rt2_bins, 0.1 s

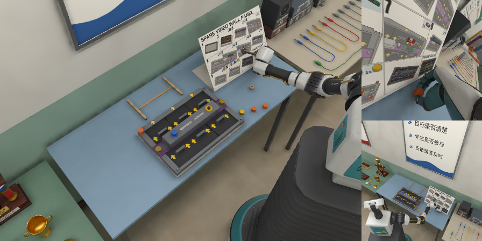R 378 -664 33, 0 0 -100, 0 -100 0, 15, tips 15 29 124, 23 59 125, 6 60 126, -10 40 62, -21 39 55. Base. Camera 357 678 1367, 19 -53 -82, -95 -33 -1

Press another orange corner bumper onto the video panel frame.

0 127 128 143 128 128 128 254 128 128 128 128 128 128 128 128 128 128 128 127 128 128 127 128 128 128
